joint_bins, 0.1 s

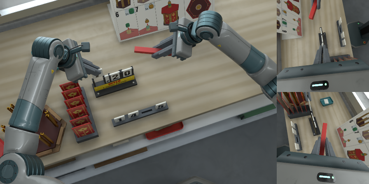R joints 48 19 -35 99 -124 92 -12, 688 -43 990, 28 50 -82, 87 -49 0, 18. L joints 75 37 -69 79 -83 84 -55, 699 181 1006, -3 -43 -90, -100 8 0, 4. Torso joints 765. Camera 203 231 2132, 31 -13 -94, -40 -92 0

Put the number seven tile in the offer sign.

128 128 128 128 128 128 128 0 127 127 127 127 127 128 128 0 128
